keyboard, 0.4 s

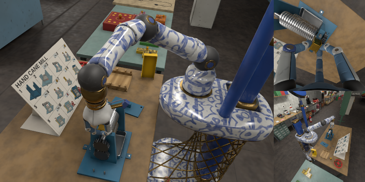R -77 590 468, 5 99 10, -19 11 -98, 14, tips 0 -31 146, 6 4 145, -6 4 145. Base. Camera 807, 5 65 76, 100 -8 0

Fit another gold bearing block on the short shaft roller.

> w1 k5 j1 x14 thumb 0 -11 9 index 9 10 8 middle -9 9 9
